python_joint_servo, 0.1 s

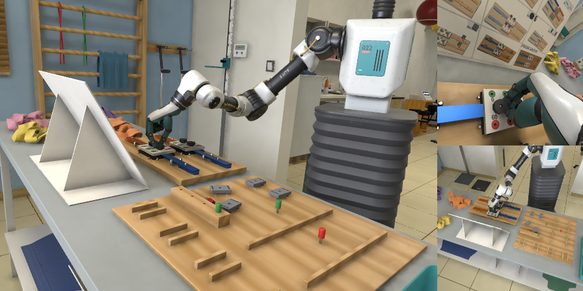R joints 15 40 91 9 -81 52, 474 -547 61, 0 -2 -100, 60 -80 2, 0, tips 12 42 122, 24 57 126, 7 51 123, -10 43 56, -22 42 51. Torso joints 332. Base. Camera 1245 116 315, -84 -48 -24, -51 86 7
arm.servo_j([0.262, 0.697, 1.588, 0.157, -1.405, 0.916])
arm.gripper.move(0.000)
arm.move_thumb(0.012, 0.042, 0.122)
arm.move_index(0.024, 0.057, 0.126)
arm.move_middle(0.007, 0.051, 0.123)
arm.move_ring(-0.010, 0.043, 0.056)
arm.move_little(-0.022, 0.042, 0.051)
torso.move(0.332)
base.move(0.000, 0.000, 0.000)

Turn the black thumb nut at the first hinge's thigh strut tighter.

arm.servo_j([0.249, 0.707, 1.602, 0.193, -1.385, 0.893])
arm.gripper.move(0.001)
arm.move_thumb(0.018, 0.062, 0.112)
arm.move_index(0.021, 0.042, 0.120)
arm.move_middle(0.005, 0.045, 0.120)
arm.move_ring(-0.010, 0.043, 0.057)
arm.move_little(-0.021, 0.041, 0.051)
